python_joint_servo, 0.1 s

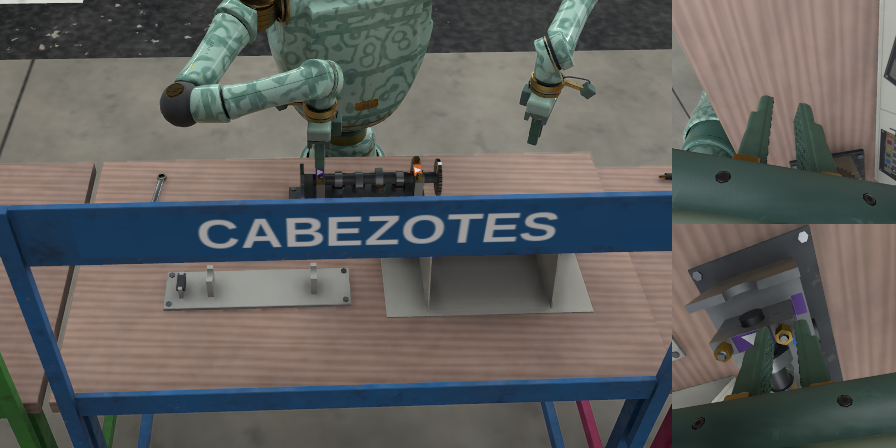R joints 73 50 -65 129 -145 132 139, 373 -200 143, -2 0 -100, -92 39 2, 20. L joints 123 43 -120 97 -99 91 -114, 504 245 184, -1 -1 -100, 71 -70 0, 20. Torso joints 331. Base. Camera 1720 -679 1359, -66 25 -70, 35 94 1
right.servo_j([1.282, 0.868, -1.130, 2.243, -2.537, 2.305, 2.433])
right.gripper.move(0.020)
left.servo_j([2.140, 0.745, -2.098, 1.694, -1.724, 1.583, -1.996])
left.gripper.move(0.020)
torso.move(0.331)
base.move(0.000, 0.000, 0.000)

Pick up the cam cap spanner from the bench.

right.servo_j([1.340, 0.877, -1.105, 2.252, -2.498, 2.359, 2.431])
